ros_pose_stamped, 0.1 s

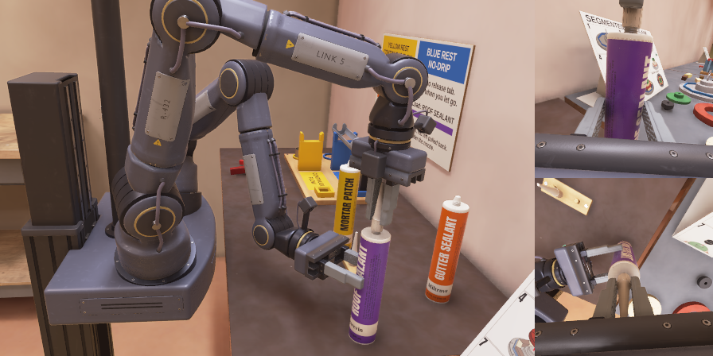R 451 -299 250, 0 0 -100, 56 -83 0, 18. L 445 -292 129, 65 -76 0, -76 -65 -1, 48. Base. Camera 189 -927 559, 11 93 -36, 99 -10 4
right_pose: {position: {x: 0.4514, y: -0.2988, z: 0.2503}, orientation: {x: -0.956, y: -0.293, z: -0.001, w: 0.000}}
right_gripper: {position: 0.0180}
left_pose: {position: {x: 0.4451, y: -0.2922, z: 0.1295}, orientation: {x: 0.641, y: -0.299, z: 0.644, w: 0.292}}
left_gripper: {position: 0.0484}
base: {forward: 0.0000, left: 0.0000, turn_left: 0.000}

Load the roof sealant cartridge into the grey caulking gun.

right_pose: {position: {x: 0.4509, y: -0.2994, z: 0.2495}, orientation: {x: -0.956, y: -0.292, z: 0.001, w: 0.000}}
right_gripper: {position: 0.0150}
left_pose: {position: {x: 0.4455, y: -0.2922, z: 0.1294}, orientation: {x: 0.642, y: -0.297, z: 0.643, w: 0.292}}
left_gripper: {position: 0.0405}
base: {forward: -0.0001, left: 0.0000, turn_left: 0.000}
